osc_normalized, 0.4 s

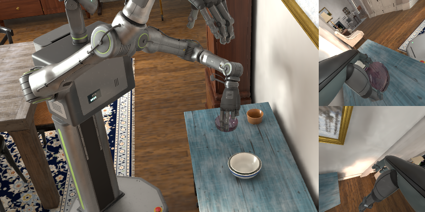R 714 16 1560, -1 -1 -100, 100 0 -1, 114, tips 18 -13 147, 25 124 148, 5 125 149, -15 125 145, -33 123 122. L 444 460 818, 0 -1 -100, -46 89 -1, 98, tips 18 1 148, 28 -116 149, 7 -112 149, -12 -51 67, -26 -49 60. Camera 1372 -829 2088, -59 55 -59, 74 67 -11

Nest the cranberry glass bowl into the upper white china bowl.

[0.000, 0.001, 0.000, 0.000, 0.000, 0.000, -1.00, 0.000, 0.000, 0.000, 0.000, 0.000, 0.000, 0.000, 0.000, 0.000, 0.000, 0.000, 0.000, 0.000, 0.000, 0.000, 0.464, -0.327, -0.004, 0.000, 0.000, 0.000, -0.45, 0.000, 0.000, 0.000, 0.000, 0.000, 0.000, 0.000, 0.000, 0.000, 0.000, 0.000, 0.000, 0.000, 0.000, 0.000]
